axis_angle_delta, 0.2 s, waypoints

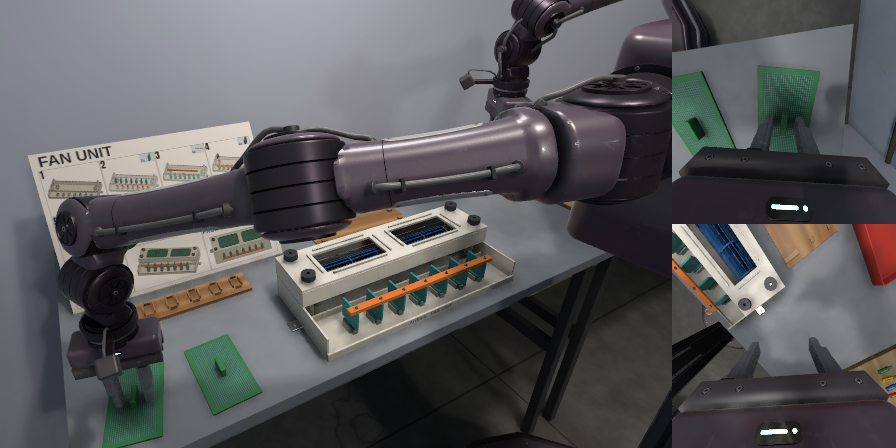R 398 -156 215, 0 0 -100, 77 -64 1, 70. L 457 637 11, 0 0 -100, 39 92 0, 30. Base. Camera -76 700 569, 66 -56 -51, -65 -76 1

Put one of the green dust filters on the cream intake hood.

right position: 0.1 0.0 0.0; rotation: 0.88 -0.36 0.32 0.1
left position: -0.1 0.0 0.0; rotation: -0.97 0.25 -0.03 0.5; gripper: 0.0
base: 0.0 0.0 0.0
